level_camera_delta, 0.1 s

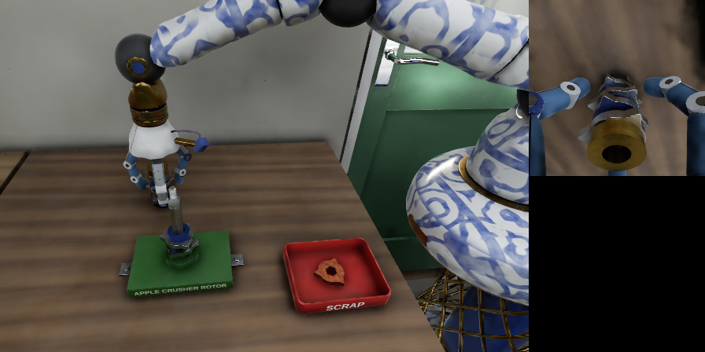R -180 433 518, 0 100 0, -68 0 -73, 62, tips 0 -39 147, 34 20 147, -33 20 147. Base. Camera 478, 3 61 79, 100 -6 0

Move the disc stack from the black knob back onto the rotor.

R499515500500500500501t500500500i500500500m500500500 B500500500
